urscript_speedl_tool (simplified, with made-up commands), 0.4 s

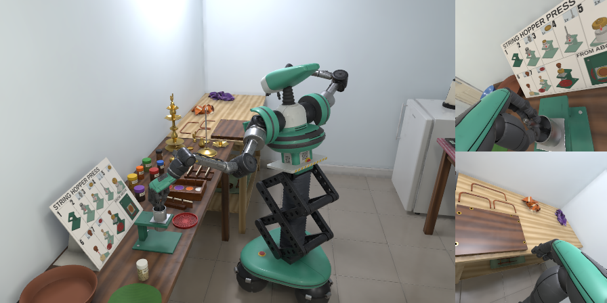R 306 682 2449, 0 100 0, -62 0 78, 96, tips 15 -12 123, 21 106 124, 4 106 125, -13 107 122, -28 104 102. L -272 779 1252, -6 100 -2, 93 6 35, 2, tips 15 -34 124, 25 -52 125, 6 -50 124, -10 -43 56, -22 -42 51. Base. Camera 1748, 0 41 91, 100 0 0

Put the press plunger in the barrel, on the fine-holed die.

right: speedl(in_tool([0.000, 0.000, 0.000, 0.00, 0.00, 0.00]), a=5)
right: rq_move(0)
right: set_thumb([0.000, 0.000, 0.000])
right: set_index([0.000, 0.000, 0.000])
right: set_middle([0.000, 0.000, 0.000])
right: set_ring([0.000, 0.000, 0.000])
right: set_little([0.000, 0.000, 0.000])
left: speedl(in_tool([0.001, 0.000, -0.008, 0.00, 0.00, 0.00]), a=5)
left: rq_move(241)
left: set_thumb([-0.001, 0.028, 0.008])
left: set_index([0.005, -0.020, 0.006])
left: set_middle([0.001, -0.016, 0.006])
left: set_ring([0.000, 0.000, 0.000])
left: set_little([0.000, 0.000, 0.000])
set_base([0.000, 0.000, 0.000])
